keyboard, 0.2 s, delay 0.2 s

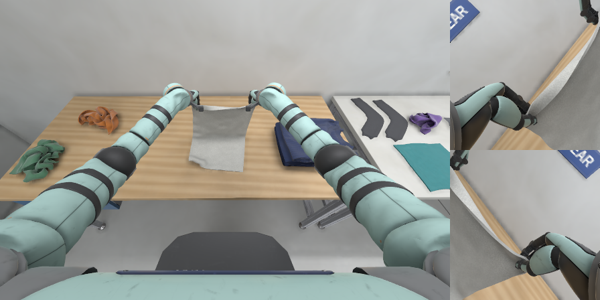R 124 490 617, -5 97 25, -18 -26 95, 0, tips 14 37 104, 18 50 104, 2 45 106. L -129 490 616, 5 97 25, -16 26 -95, 2, tips 13 -28 105, 19 -41 105, 3 -43 107. Base. Head 0 53. Camera 1528, 0 80 60, 100 0 0

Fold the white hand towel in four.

L> x2
